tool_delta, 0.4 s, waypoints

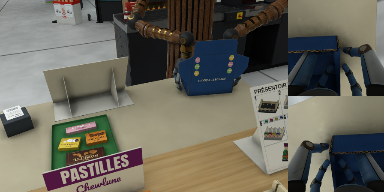R 214 711 1385, 0 100 0, 74 0 -67, 49, tips 0 -44 179, 22 -6 170, -3 24 172, -45 0 179. L 457 711 1399, 0 100 0, 67 0 74, 55, tips 0 45 179, 29 13 173, -10 -30 173, -45 0 178. Base. Camera 735, -2 49 87, 100 5 0

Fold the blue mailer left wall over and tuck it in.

R500500499500500500520i520502508m503520507r500501500 L499500500500500500514t500500500i513495505m510486506r500500500 B500500500
